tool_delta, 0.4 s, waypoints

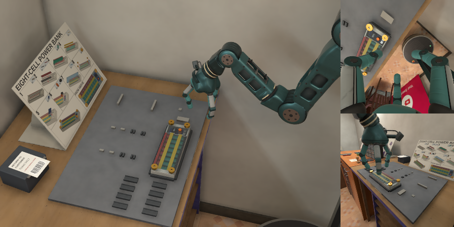R 116 1105 1212, 0 100 0, 98 0 -18, 76, tips 0 -47 153, 40 23 152, -40 23 152. Base. Camera 1267, 0 68 73, 100 0 0

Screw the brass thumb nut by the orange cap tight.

done
